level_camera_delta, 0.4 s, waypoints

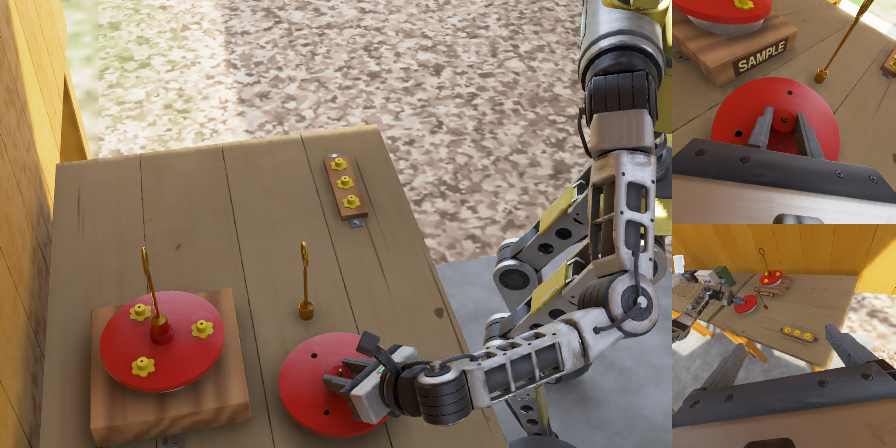R 211 666 1350, -60 47 -65, -72 4 69, 110. L 11 967 703, -60 57 57, 69 0 73, 31. Base. Camera 1022, 0 69 72, 100 0 0

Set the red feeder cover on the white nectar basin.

R500500500 L500500500500500500521 B500500500
